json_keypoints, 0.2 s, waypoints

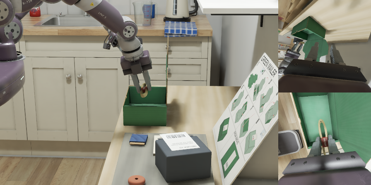R 555 114 929, 24 25 -94, 97 1 25, 26. L 496 435 966, 56 -55 -62, 70 72 0, 40. Base. Camera 647 -1384 1380, -7 95 -30, 100 7 -1
{"right": {"points": [526.9, 83.3, 1041.1, 533.0, 113.2, 922.8, 577.6, 113.9, 934.2]}, "left": {"points": [428.9, 500.1, 1040.6, 517.5, 456.3, 966.2, 475.4, 412.9, 966.2]}, "base": [0.0, 0.0, 0.000]}

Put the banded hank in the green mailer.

{"right": {"points": [526.0, 131.9, 1031.6, 543.2, 162.8, 915.5, 578.9, 163.3, 926.9]}, "left": {"points": [428.6, 500.2, 1040.6, 517.2, 456.3, 966.3, 475.1, 412.9, 966.3]}, "base": [0.0, -0.2, 0.000]}
